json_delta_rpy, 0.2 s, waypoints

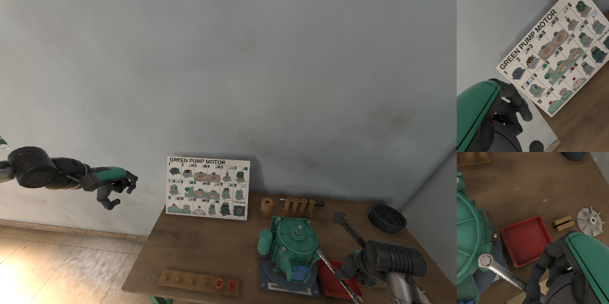R 325 -275 205, -10 37 -93, 56 -74 -36, 0, tips 18 39 105, 20 50 107, 7 44 64, -10 41 58, -21 41 52. L 388 350 371, 0 0 -100, -98 21 0, 15, tips 17 -26 106, 18 -68 108, 6 -44 74, -10 -40 66, -21 -39 59. Base. Camera 90 10 755, 83 9 -55, 11 -99 0

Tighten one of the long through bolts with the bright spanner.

{"right": {"position": {"x": -0.1, "y": 0.0, "z": 0.0}, "thumb": {"thumb_x": 0.8, "thumb_y": 2.7, "thumb_z": -0.4}, "index": {"index_x": 0.3, "index_y": -2.8, "index_z": -2.2}, "middle": {"middle_x": 0.0, "middle_y": 1.2, "middle_z": -1.4}, "ring": {"ring_x": 0.1, "ring_y": 2.0, "ring_z": -2.0}, "little": {"little_x": 0.2, "little_y": 0.3, "little_z": -0.6}}, "left": {"position": {"x": 0.0, "y": -0.1, "z": 0.0}, "thumb": {"thumb_x": 0.0, "thumb_y": 0.4, "thumb_z": 0.8}, "index": {"index_x": 0.0, "index_y": -0.1, "index_z": 0.0}, "middle": {"middle_x": -0.4, "middle_y": 0.0, "middle_z": -0.1}, "ring": {"ring_x": 0.0, "ring_y": 0.1, "ring_z": -0.4}, "little": {"little_x": 0.2, "little_y": 0.0, "little_z": 0.1}}, "base": {"forward": -0.1, "left": 0.2, "turn_left": 0.0}}
